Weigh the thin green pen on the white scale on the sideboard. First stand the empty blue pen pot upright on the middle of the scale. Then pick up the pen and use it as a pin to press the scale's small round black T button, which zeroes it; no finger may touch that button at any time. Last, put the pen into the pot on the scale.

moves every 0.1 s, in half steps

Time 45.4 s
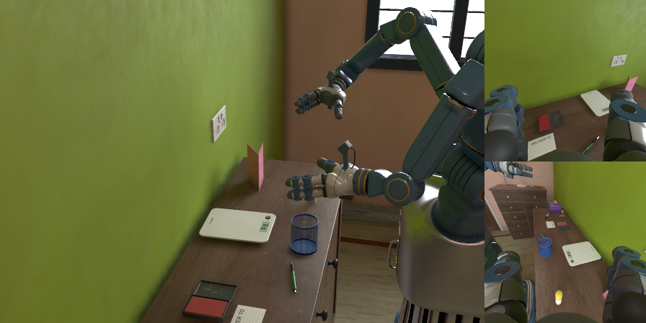C526 R556665684447531421416498555114t500428616i515570617m485570617e628598687 L532649538418514555556498583114t500572616i515429617m485429617e618576515

hold
R500508485501502498500t500502500i500499500m500499500
R498522465505504494500t500504502i500497501m500497501
R494538443510506491500t500501500i500498500m500498500
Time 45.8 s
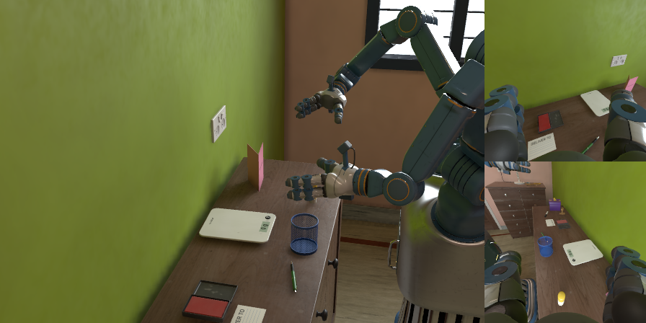C526 R556668679447534423418499557114t500430617i515569618m485569618e628597686 L532649538418514555556498583114t500572616i515429617m485429617e618576515

R492552425514510490500t500502501i500498501m500498501
R493558414515512487500t500506502i500495502m500495502
R493560412514510485500t500501500i500499500m500499500
R493560412514510485500t500504501i500497501m500497501
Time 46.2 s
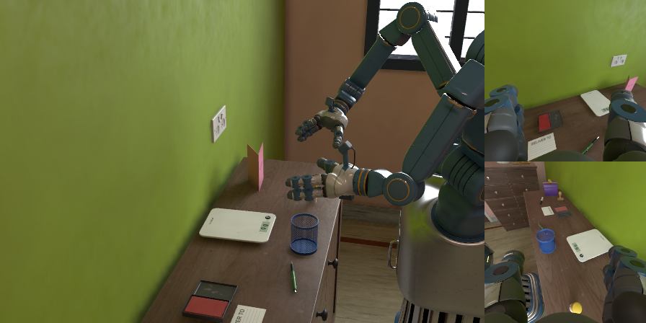C526 R554682660445548432422500563109t500434618i515566619m485566619e627593682 L532649538418514555556498583114t500572616i515429617m485429617e618576515

R492560411515512487500t500506502i500494501m500494501
R492560411515512487500t500497498i500502498m500502498
R493562412514510485500t500498499i500501499m500501499
R491560415515510487500t500495497i500505498m500505498
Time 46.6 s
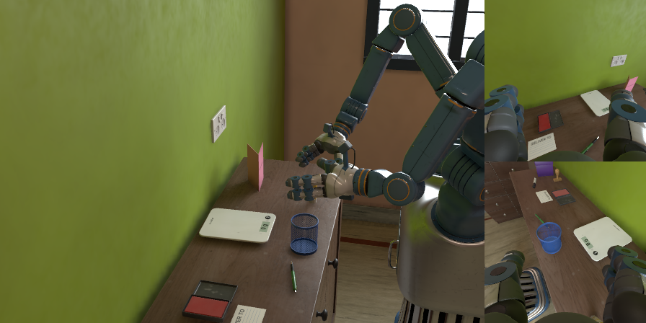C526 R552696640445560442428501569109t500434617i515565618m485565618e620595680 L532649538418514555555498583114t500572616i515429617m485429617e618576515

R492556417513510488500i500503499m500503499e442520482
R495554422512510486500t500498499e425510452
R495548428513510488500e421504430
R493540442510508491500e433504430
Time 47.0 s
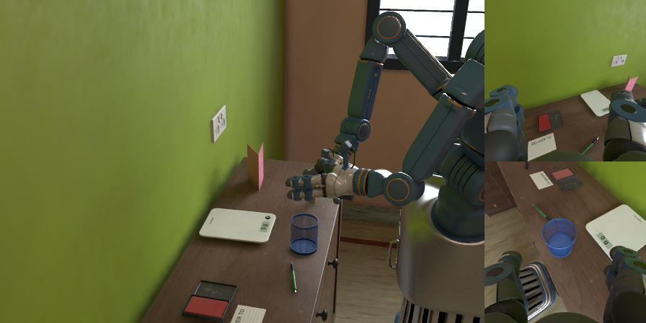C526 R551707623448570452433501574113t500431616i515567618m485567618e605598670 L532649538418514555555498583114t500572616i515429617m485429617e618575515

R495528462507506494500e455504447
R498514480505504496500e475502466 L502498501
R500504492e491500484
Re499500496
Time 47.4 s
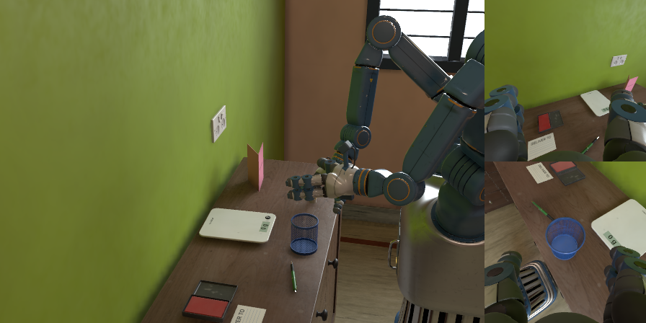C526 R550710619448573455435500576113t500431616i515567618m485567618e598598662 L533649538418514555556498583114t500572616i515429617m485429617e618576515

hold
hold
hold
R489514491t500502500i500498500m500498500
R478532482t500505500i500495500m500495500
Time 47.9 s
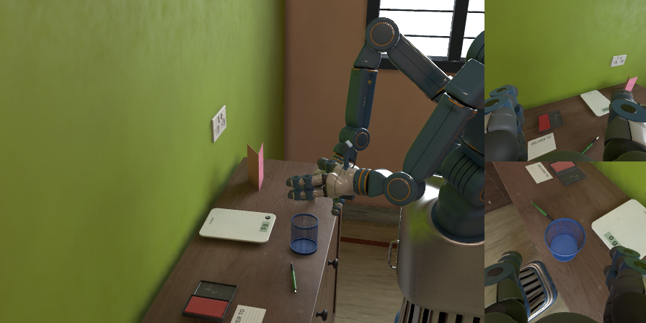C526 R549713617448573455435500576111t500432616i515566618m485566618e596599661 L533649538418514555556498583114t500572616i515429617m485429617e618576515

R469544474
R466550470501502502500t500505500i500496500m500496500
R467550472t500504500i500496500m500496500e452548473
R472542475t500504500i500496500m500496500
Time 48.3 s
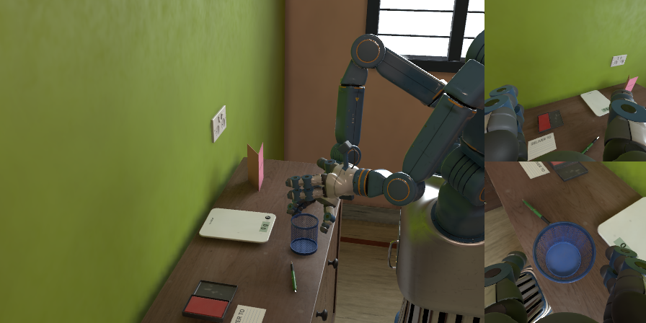C526 R541724611448573456435500576100t500438616i515561618m485561618e585609655 L532649538418514555555498583114t500572616i515429617m485429617e618576515

R480530481i500499500m500499500
R486520488t500508501i500494501m500494501
Rt500501500i500499500m500499500
R499502498t500506501i500495501m500495501
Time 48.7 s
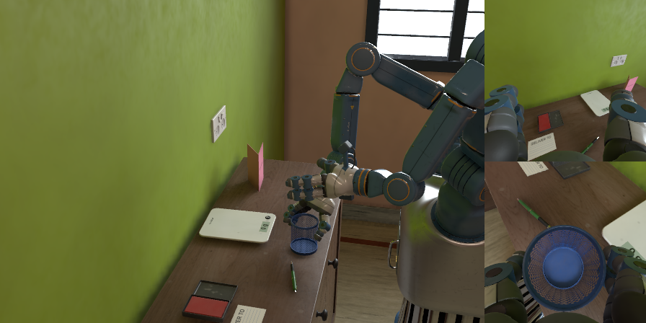C526 R538727609447573456435500576092t500443617i515557618m485557618e581614652 L533649538418514555556498583114t500572616i515429617m485429617e618576515

Rt500498499i500501499m500501499
Ri500501499m500501499
Rt500500499i500500499m500500499
Rt500504500i500496500m500496500
hold
Rt500505500i500495500m500495500
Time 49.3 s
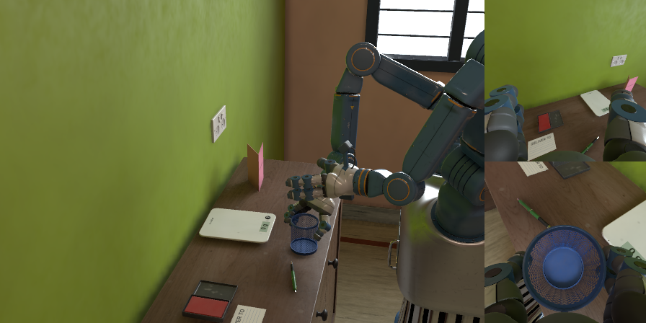C526 R538727609447573456435500576085t500446616i515554618m485554618e581614652 L532649538418514555556498583114t500572616i515429617m485429617e618576515

Rt500504500i500496500m500496500
Rt500504500i500496500m500496500
Rt500505500i500495500m500495500
Ri500495500m500495500
Rt500505500i500495500m500495500
Rt500501500i500495500m500495500
Ri500499500m500499500
Rt500504500i500498500m500498500
Rt500508500i500496500m500496500
Rt500509500i500494500m500494500
Rt500508499
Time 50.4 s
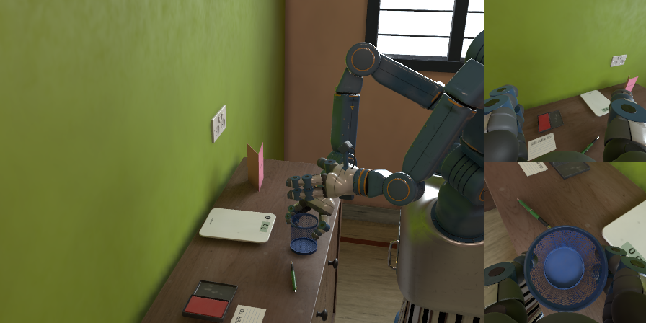C526 R538727609447573456435500576072t500452616i515547618m485548618e581614652 L532649538418514555556498583114t500572616i515429617m485429617e618576515

Rt500508499i500493500m500492500
R501494502
R495474504t500508499
R486452508500502500500
R466438520500512500500
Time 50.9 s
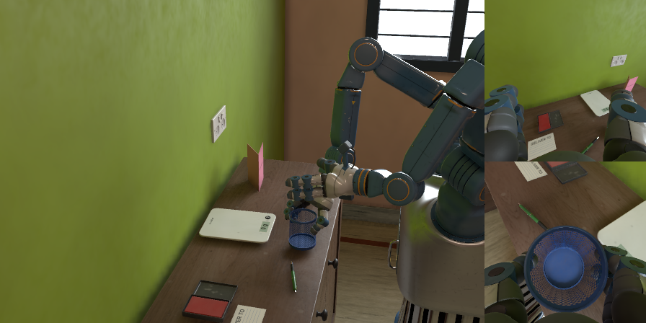C526 R537722610447573456436500577072t500452616i515547618m484547618e584610653 L532649538418514555556498583114t500572616i515429617m485429617e618576515

R445436531500522500500
R430458538500530500500
R423484544500534500500e492494465
R421496544500536500500e481504443
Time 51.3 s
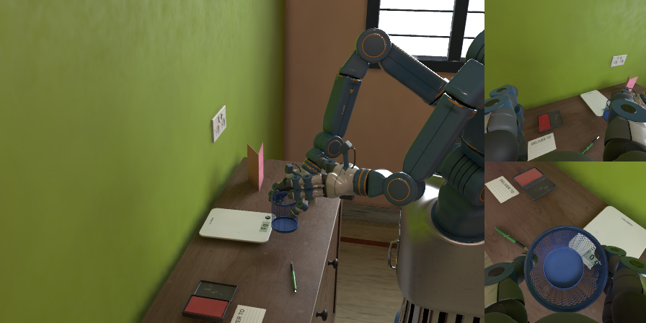C526 R522713618439573468453500588072t500452616i515547618m484547618e587604650 L533649538418514555556498583114t500572616i515429617m485429617e618575515

R421496544500538500500e477508432
R421496544500538500500e476514428
R421496544500538500500e476520428
R421498544500538500500e475530432
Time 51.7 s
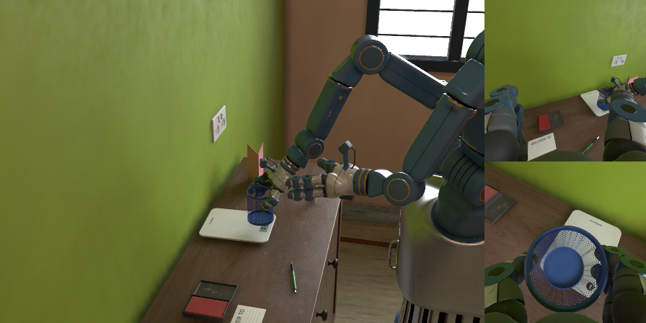C526 R504712628433573486481501598072t500452616i515547618m484547618e582607635 L533649538418514555555498583114t500572616i515429617m485429617e618576515

R423502542501536502500e473540439
R432514537502530501500e472548454
R445524531502522499500e472554471
R463528524500512500500e478548484
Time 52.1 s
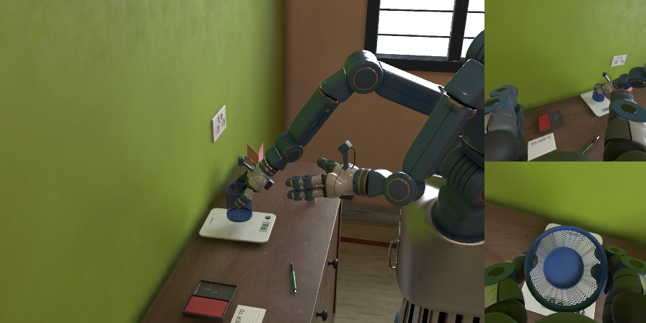C526 R489715636432573502503500600072t500453616i515547618m484547618e576617626 L532649538418514555555498583114t500572616i515429617m485429617e618576515

R483528513
R495516506
hold
hold
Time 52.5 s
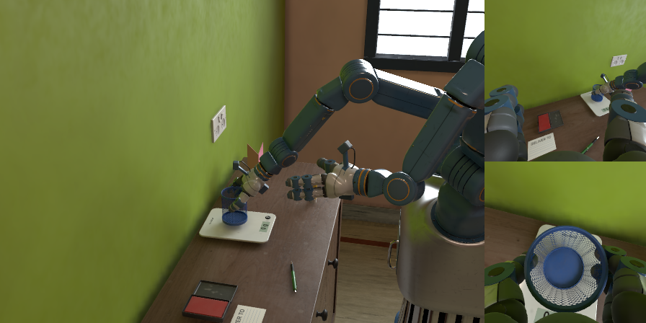C526 R486719637432573503505501600072t500453616i515547618m484547618e574622626 L532649538418514555556498583114t500572616i515429617m485429617e618576515

R499508498
R499516498501500502500
R502516499e494516479
R502514499e496514480
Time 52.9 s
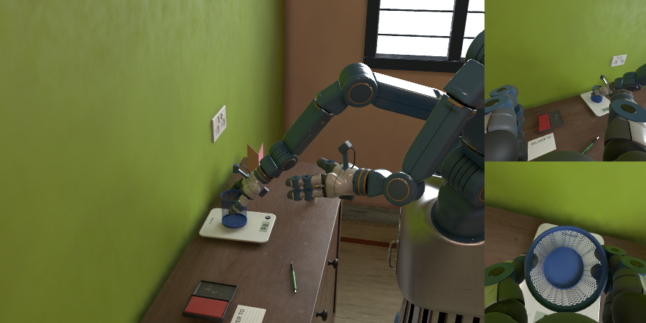C526 R486722637431572503505500600072t500453616i515547618m484547618e574624623 L532649538418514555556498583114t500572616i515429617m485429617e618576515

R499506498502498499500i500493499m501493499
R502502499
R502500501500500500500
hold
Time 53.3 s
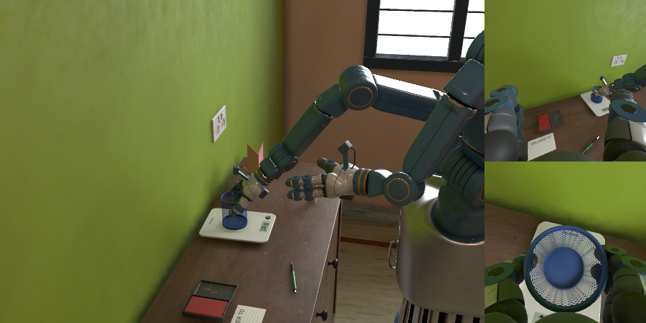C526 R486723637431573503504500600072t500452616i515547617m485547617e573626622 L532649538418514555556498583114t500572616i515429617m485429617e618576515

Ri500494500
R500500500t500504501i500498501m501497501
Rt500493504i500508503m500506503
Rt500484503i500516502m500514502
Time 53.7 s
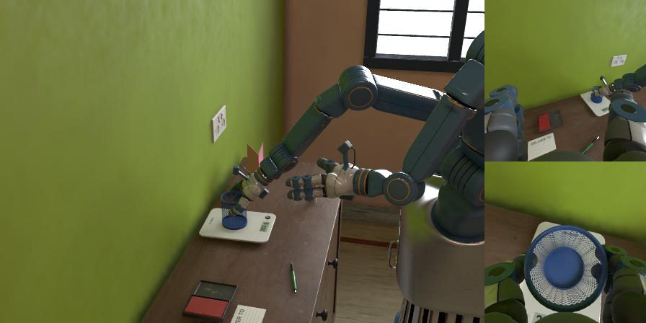C526 R486723637431572503504500600075t500451617i516548618m485549618e573626622 L533649538418514555556498583114t500572616i515429617m485429617e618576515

Rt500479500i499519500m500521500
Rt500482497i500517498m500517498
hold
Ri500506498m500505498
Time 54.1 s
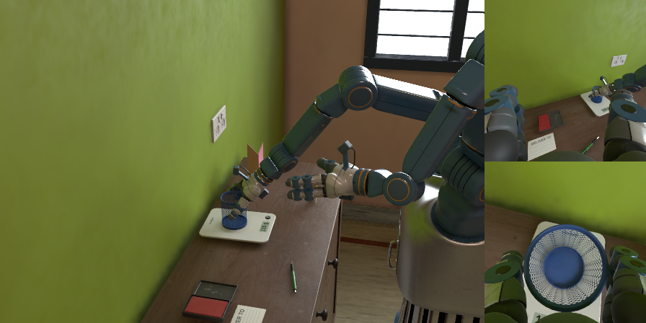C526 R486723637431573503504500600114t500430617i515568618m485568618e573626622 L532649538418514555556498583114t500572616i515429617m485429617e618576515

hold
R504496499t500501500i500498500m500498500
R518480499t500508500i500492500m500492500
R537462497t500511500i500488500m500488500
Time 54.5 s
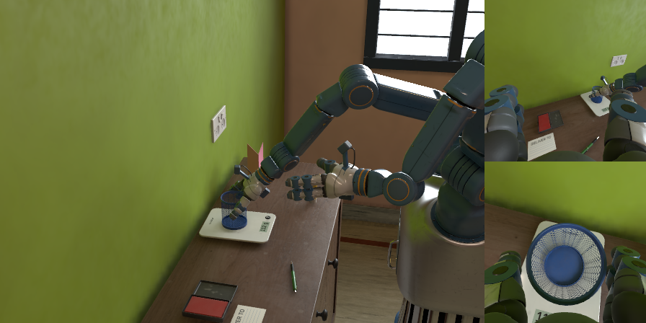C526 R488721637431573503504500600113t500431617i515567618m485567618e574623621 L532649538418514555556498583114t500572616i515429617m485429617e618576515

R556444492500502500500t500510499i500490499m500490499
R568436484499510496500t500509499i500490499m500490499e544426453
R568454461494526487500t500510499i500490499m500490499e547442434
R559482439489544478500t500511500i500489499m500488499e540464432
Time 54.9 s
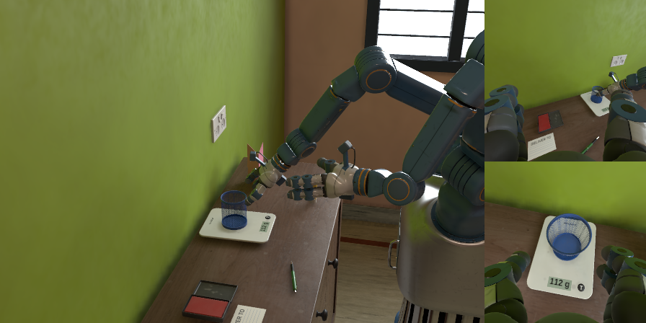C526 R502710633435575508514502599088t500443616i515554617m485554617e583609611 L533649538418514555556498583114t500572616i515429617m485429617e618576515

R545504426488554474500t500512498i500488497m500488497
R536516425488556474500t500512496i500487495m500487495e507496483
R533522423486556475500t500512493i500487493m500486493e493506506
R531520424485556477500t500512493i500487494m500487494e485514519
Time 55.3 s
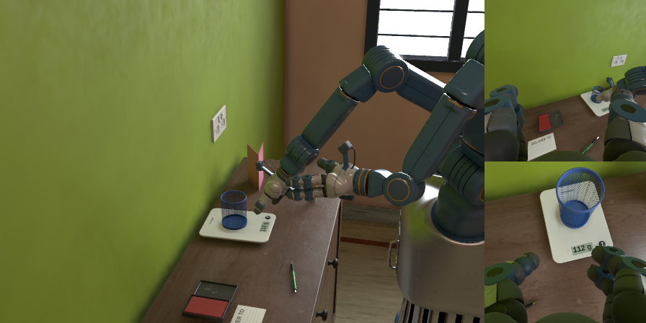C526 R511712616457587523554504584060t500457613i515540613m485539613e586607605 L532649538418514555556498583114t500572616i515429617m485429617e618575515

R533520423481556479500t500511495i500488496m500488496e478522525
R534522425479556479500t500511497i500488498m500489498e474528525
R534524427478556482500t500511499m500494500e472534525
R533526428476554484500t500506500i500495500m500495500e474536525
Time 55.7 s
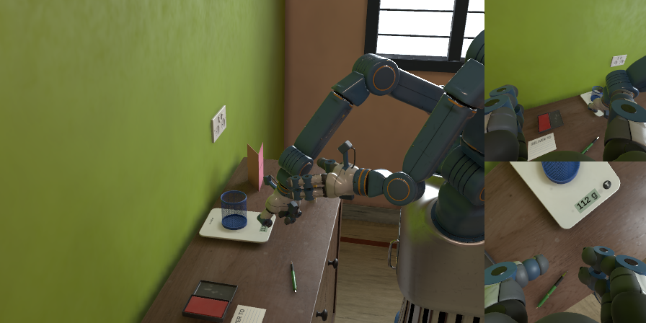C526 R518717599482596522585504553035t500470608i515527609m485527609e581613610 L533649538418514555556498583114t500572616i515429617m485429617e618575515

R533526428476554489500t500505500i500495500m500495500e476536526
R533526428474554491500t500501499i500499500m500498499e478534525
R529524435474548491500t500505497i500496498m500496498e482530524
R525520444479540492500t500501500i500499500m500499500e485526521
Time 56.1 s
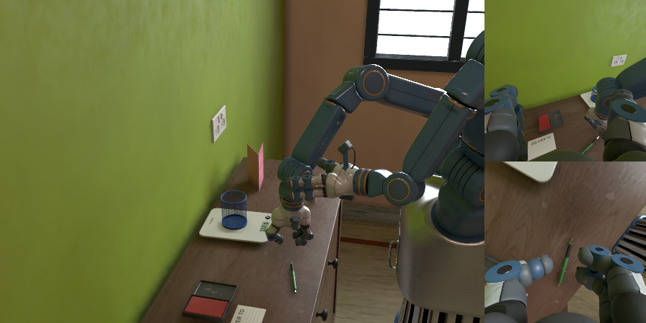C526 R525723583496600508599503514027t500474607i515524609m485524609e576621615 L533649538418514555556498583114t500572616i515429617m485429617e618576515

R518514461486530494500t500504499i500497499m500497499e490520516
R511508476491520497500t500506497i500495498m500495498e495512510
R507502488t500500501i500500501m500500501
R503500497498502501500t500501500i500498500m500499500
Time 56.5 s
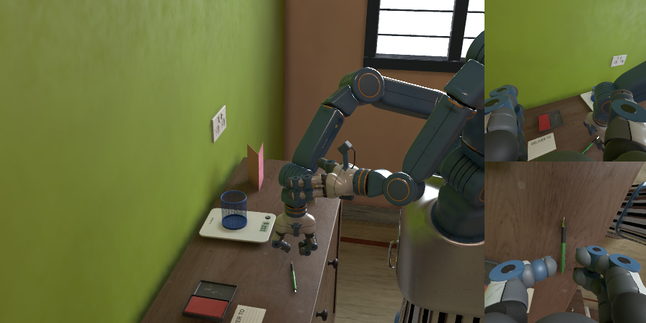C526 R528725577500600500600500498019t500478606i515521608m485521608e575624617 L532649538418514555556498583114t500572616i515429617m485429617e618576515

Rt500497502i500502501m500502501
Rm500501501
R500502500
R499516504
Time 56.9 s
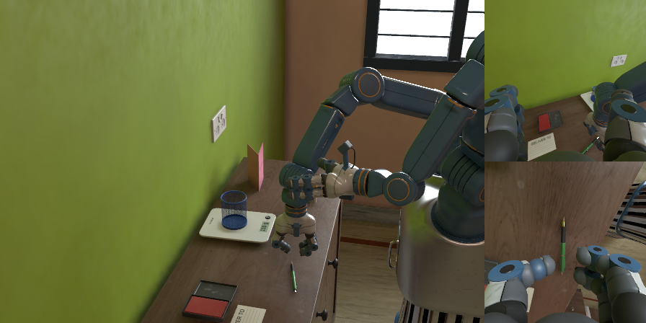C526 R528725577500600500600500498023t500476607i515522609m485522609e575624617 L532649538418514555556498583114t500572616i515429617m485429617e618576515

R498534509500498500500
R498550513
R498558513499498498500
R498552509
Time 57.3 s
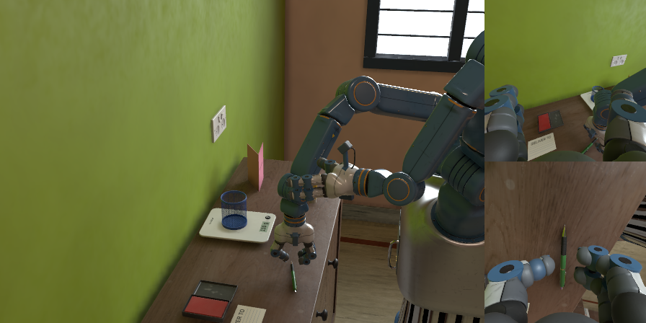C526 R527736580500600500600500499024t500476608i515523609m485522609e572631618 L532649538418514555556498583114t500572616i515429617m485429617e618576515

R499540504
R501528502
R500516500
R502508499
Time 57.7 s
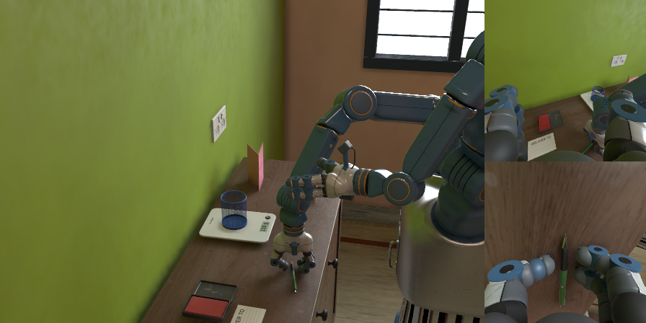C526 R527742580501600500600499499024t500476608i515523609m485522609e571636617 L533649538418514555556498583114t500572616i515429617m485429617e618576515

hold
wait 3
Rt500502500i500498500m500497500
Rt500505500i500496500m500495500
Rm500495500
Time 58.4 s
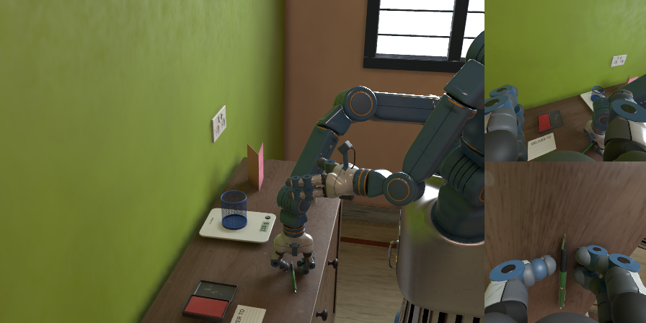C526 R527743580500600500600500499019t500478608i515521609m485520610e571636617 L532649538418514555556498583114t500572616i515429617m485429617e618576515

Rt500505500i500495500m500495500
Rt500505500i500495500m500495500
Rt500505500i500495500m500495500
Rt500505500i500495500m500494501
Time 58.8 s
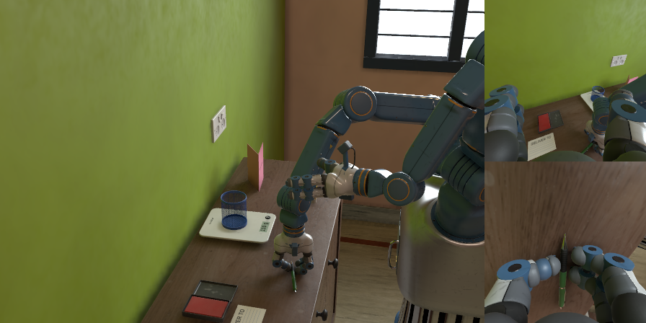C526 R527743580500600500600500499009t500483608i515516609m485515610e571636617 L532649538418514555556498583114t500572616i515429617m485429617e618576515

Rt500505500i500494501m500493502
Rt500505500i500494503m500493501
Rt500505500i500494502m500494500
Rt500500499i500498499m500499499
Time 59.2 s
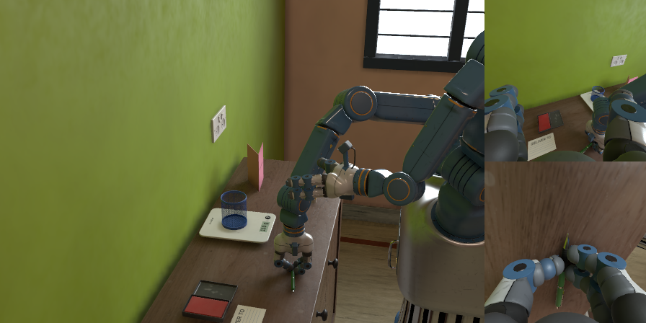C526 R527742580500600500600500499001t500487609i515511612m485510612e571636617 L533649538418514555556498583114t500572616i515429617m485429617e618576515

Rt500502497i500498496m500497497
hold
Rt500504498i500497499m500496499
Rm500497499
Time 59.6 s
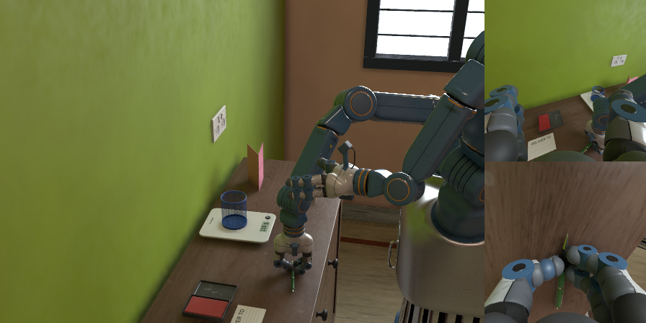C526 R527743580500600500600500499000t500487607i515511610m485510612e571636617 L533649538418514555556498583114t500572616i515429617m485429617e618576515

hold
R500498500
hold
hold
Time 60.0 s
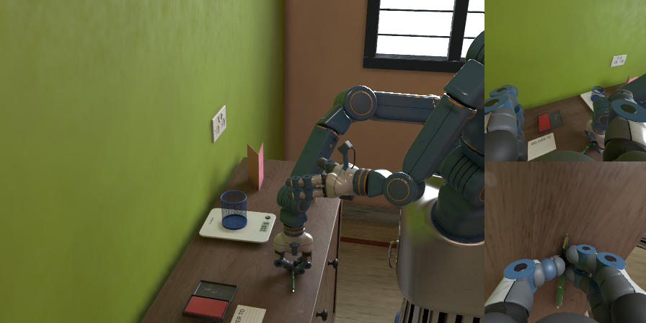C526 R527742580500600500600500499000t500488608i515510611m485510612e571636617 L532649538418514555556498583114t500572616i515429617m485429617e618576515

R500498500
hold
R500498500
hold
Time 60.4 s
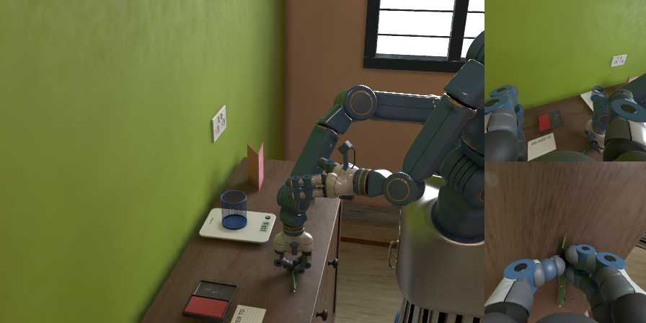C526 R527742580500600500600500499000t500488608i515510611m485509612e571636617 L532649538418514555556498583114t500572616i515429617m485429617e618576515

R502496499i500497498m500496497
R502494499
R500490500t500504497i500496498m500496497
R500486500m500495497
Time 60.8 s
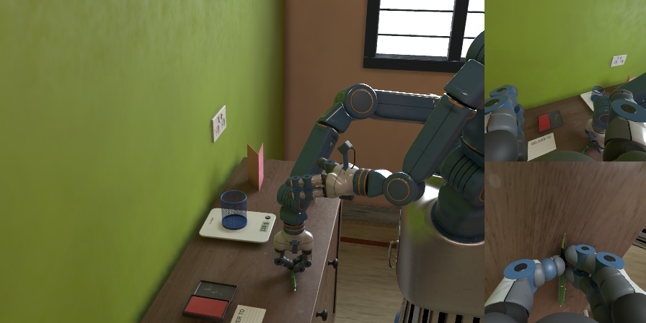C526 R527740580500600500600500499000t500488608i515509611m485509612e571635617 L532649538418514555556498583114t500572616i515429617m485429617e618576515

R500480500
R500474500t500505496i500495497
R500474500m500494496
R502478499
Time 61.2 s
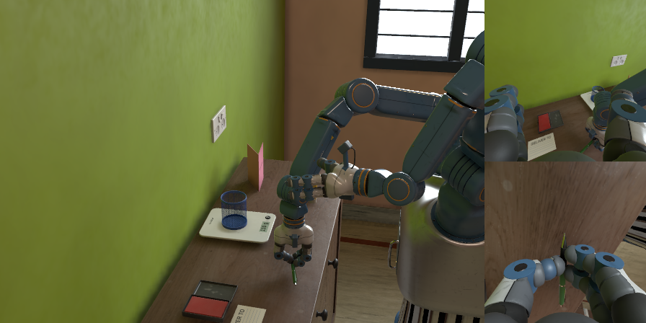C526 R527735580500600500600500499000t500488608i516509611m485509612e572631618 L533649538418514555556498583114t500572616i515429617m485429617e618576515

Rt500506495i500494496m500493495
R500496500
hold
Rt500508494i500493495m500492494
R501498502502498501500
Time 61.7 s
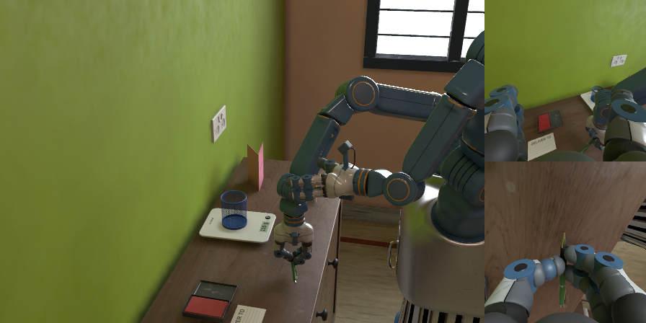C526 R527734580500600500600500499000t500488608i516508611m485509612e572630619 L532649538418514555556498583114t500572616i515429617m485429617e618576515

R496486514509488503500
R492472528519478507500t500509493i499492494m500491494
R490460543531468512500
R488452552538462516500t500510492i499491493m500490493e525448463
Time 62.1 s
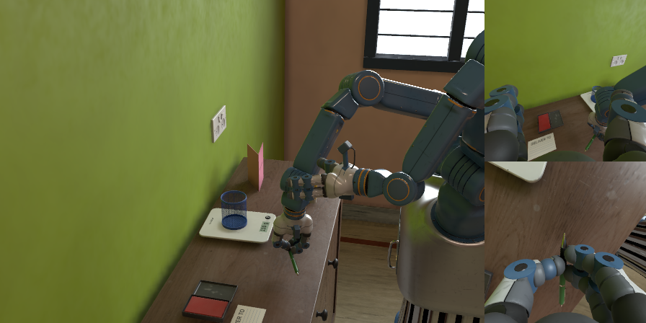C526 R525727588492598517598505519000t500488608i516508611m485508612e574625616 L532649538418514555556498583114t500572616i515429617m485429617e618576515

R484448557541458519500
R482448560541456519500
R484452563540458521500
R482454566540458523500
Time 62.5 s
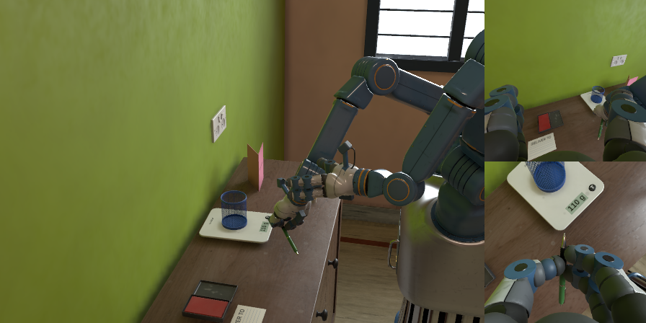C526 R521717601467586539585509552000t500488608i516508611m485508612e581613609 L532649538418514555556498583114t500572616i515429617m485429617e618575515

R483458568539458526500
R483464568535458527500i500490492m500490492
R482470566531460528500e535488443
R484474563527464527500
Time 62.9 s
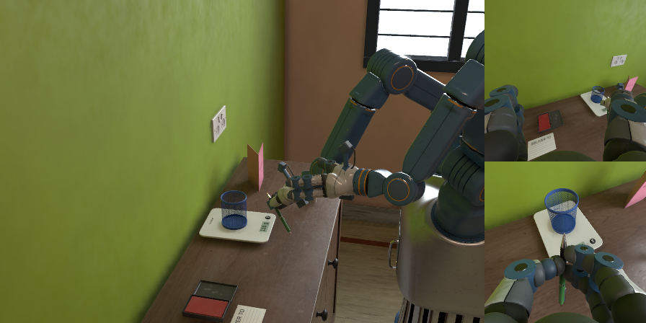C526 R517709616438565544562507578000t500488608i516508611m485508612e589607599 L533649538418514555556498583114t500572616i515429617m485429617e618576515

R485480563523466527500
R482486566521464529500
R479490569520462534500
R478490571519458536500
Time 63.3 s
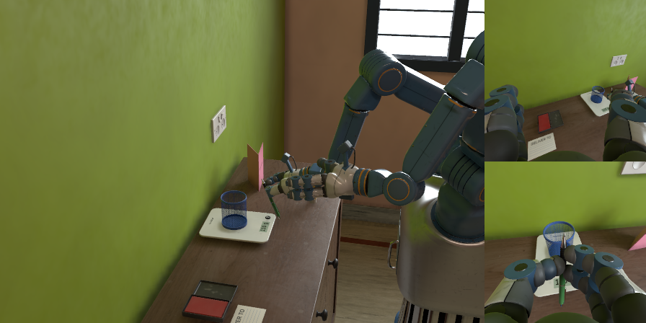C526 R513706632414541532537505593000t500488608i516508611m485508612e585609605 L532649538418514555556498583114t500572616i515429617m485429617e618576515

R480494573519456536500
R484508565516462533500
R490520551512470528500e458576542
R497526526507484515500
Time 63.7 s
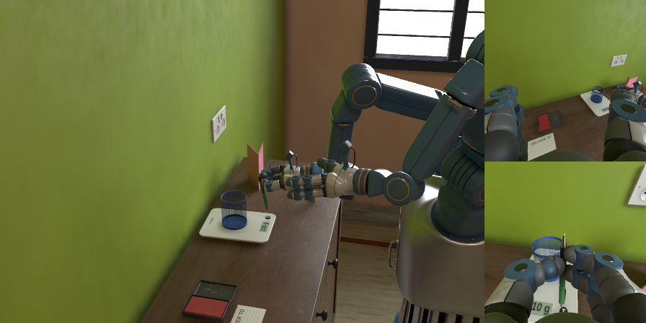C526 R510709645402518511512500599000t500488608i516508611m485508612e575623618 L532649538418514555556498583114t500572616i515429617m485429617e618576515

R504526505
R504514499501500502500
hold
hold
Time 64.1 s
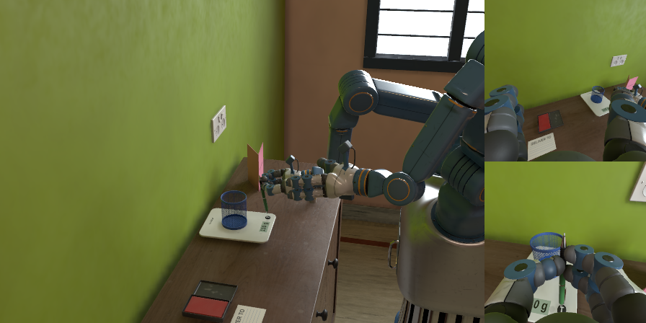C526 R511711645402517511511500599000t500488608i516508611m485508612e573628619 L532649538418514555556498583114t500572616i515429617m485429617e618576515

hold
R502504499
R502508501
R502510501
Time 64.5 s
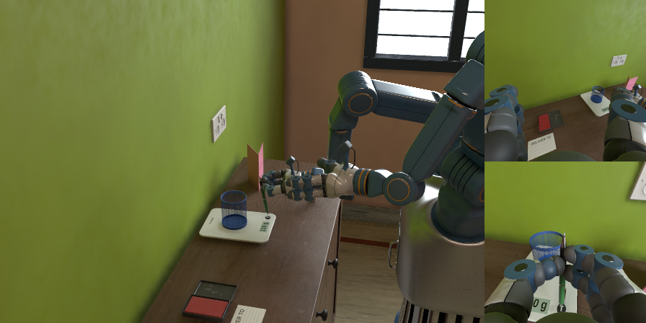C526 R511712645402517511511500599000t500488608i516508611m485508612e573629619 L532649538418514555556498583114t500572616i515429617m485429617e618576515

R502510501
R504510499
R502508499
hold
